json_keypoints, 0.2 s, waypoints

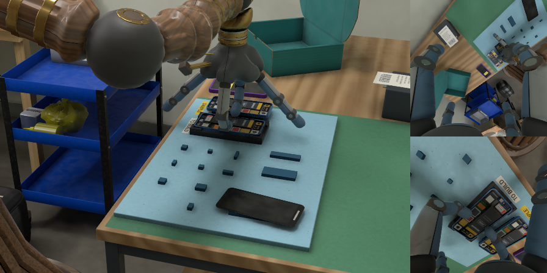R 600 130 35, 2 0 -100, 7 100 0, 47, tips 0 -34 163, 146 0 157, 0 33 163, -146 0 157. L 738 285 449, 0 0 -100, 0 -100 0, 195, tips 0 110 179, 110 0 179, 0 -110 179, -110 0 179. Camera 794 -1040 629, -19 86 -47, 98 22 1
{"right": {"points": [598.0, 129.8, 154.8, 597.8, 96.0, 34.9, 602.3, 163.0, 34.8], "thumb": [0.0, -33.7, 163.2], "index": [146.1, 0.2, 157.4], "middle": [0.0, 33.1, 163.2], "ring": [-146.2, 0.0, 157.5]}, "left": {"points": [738.7, 284.9, 569.1, 738.4, 177.2, 449.1, 738.4, 392.6, 449.1], "thumb": [0.0, 109.7, 178.9], "index": [109.7, 0.0, 178.8], "middle": [0.0, -109.8, 178.8], "ring": [-109.8, 0.0, 178.8]}}

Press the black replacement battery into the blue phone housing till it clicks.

{"right": {"points": [598.6, 115.1, 154.0, 596.8, 81.5, 34.0, 601.4, 149.0, 34.1], "thumb": [0.0, -34.0, 163.2], "index": [146.0, 0.2, 157.5], "middle": [0.0, 33.4, 163.2], "ring": [-146.1, 0.0, 157.7]}, "left": {"points": [738.8, 284.2, 569.2, 738.3, 176.6, 449.0, 738.5, 392.0, 449.4]}}
